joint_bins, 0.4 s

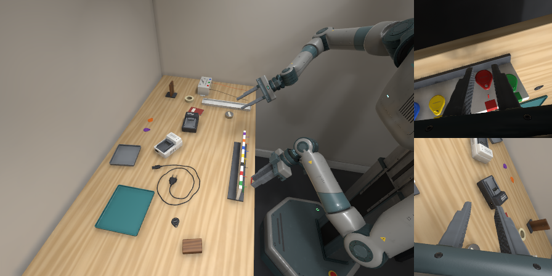R joints 39 69 -74 127 1 -45 -150, 585 -312 195, 79 21 -57, 57 -58 58, 42. L joints 11 13 -53 118 -16 -100 46, 485 71 62, 55 14 -82, 1 98 18, 31. Torso joints 868. Base. Camera 637 595 802, 9 -71 -70, -98 -17 4

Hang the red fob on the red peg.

128 128 128 128 128 128 128 83 132 126 130 128 131 125 125 54 128 128 128 128
